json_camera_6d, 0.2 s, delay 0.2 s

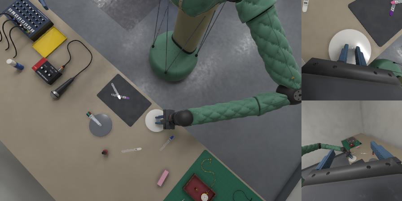R -321 -364 612, 50 86 -9, -87 50 -8, 110. L 41 119 1041, -64 14 76, 1 -98 19, 22. Camera 1071, 1 -19 -98
{"right": {"position": [-0.321, -0.364, 0.612], "rotation": [0.019, -0.118, -0.993, -0.865, 0.496, -0.075], "gripper": 0.110}, "left": {"position": [0.041, 0.119, 1.041], "rotation": [-0.768, -0.131, -0.627, 0.012, -0.982, 0.190], "gripper": 0.022}}

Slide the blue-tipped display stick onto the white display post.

{"right": {"position": [-0.321, -0.364, 0.612], "rotation": [0.019, -0.119, -0.993, -0.865, 0.496, -0.076], "gripper": 0.110}, "left": {"position": [0.042, 0.117, 1.019], "rotation": [-0.768, -0.123, -0.628, 0.003, -0.982, 0.189], "gripper": 0.022}}
